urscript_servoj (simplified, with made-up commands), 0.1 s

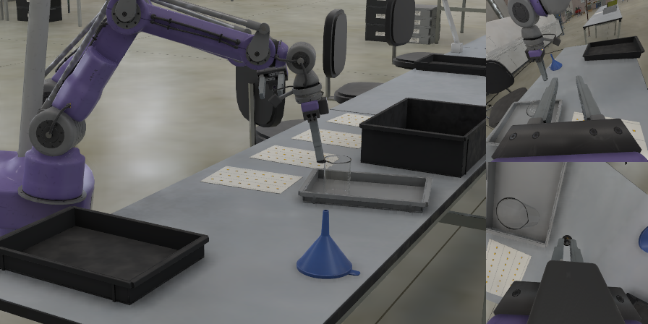R joints 21 26 98 3 70 -1, 547 -397 148, 19 -7 -98, -34 -94 0, 12. L joints -11 37 102 72 95 69, 496 -161 254, -31 -91 -26, -91 37 -18, 36. Torso joints 274. Camera -121 -2162 692, 25 92 -29, 97 -26 0
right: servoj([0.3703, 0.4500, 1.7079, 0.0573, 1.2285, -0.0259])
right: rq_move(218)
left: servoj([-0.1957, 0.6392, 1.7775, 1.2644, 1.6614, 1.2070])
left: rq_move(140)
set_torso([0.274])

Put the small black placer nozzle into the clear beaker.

right: servoj([0.2847, 0.5029, 1.6794, 0.0429, 1.2248, -0.0181])
right: rq_move(255)
left: servoj([-0.1931, 0.6652, 1.8775, 1.3875, 1.6037, 1.3078])
left: rq_move(153)
